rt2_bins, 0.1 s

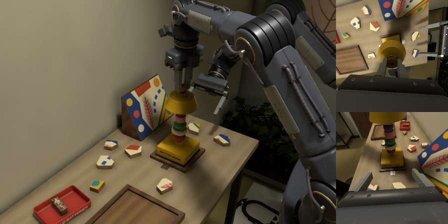R 535 -163 913, 3 83 -56, 100 -4 -1, 110. L 541 -16 1063, 0 0 -100, -34 -94 0, 26. Base. Camera 132 832 1566, 40 -74 -54, -87 -49 4

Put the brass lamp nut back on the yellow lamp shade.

0 128 128 128 128 128 128 0 128 128 128 129 128 86 252 128 128 128
